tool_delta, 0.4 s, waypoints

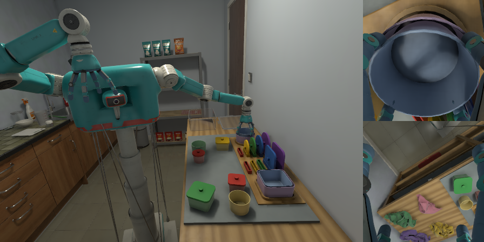R -308 99 607, 0 100 0, 99 0 15, 126, tips 0 -73 123, 72 0 123, 0 72 123, -72 0 123. L 404 545 1174, -3 100 -1, 94 3 34, 108, tips 0 61 124, 60 0 124, 0 -60 124, -61 0 124. Base. Camera 1485, -3 34 94, 100 9 0

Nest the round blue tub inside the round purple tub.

R499500501t500500500m500500500 L500500499500500500510t500504500i504500500m500495500r496500500 B500500500
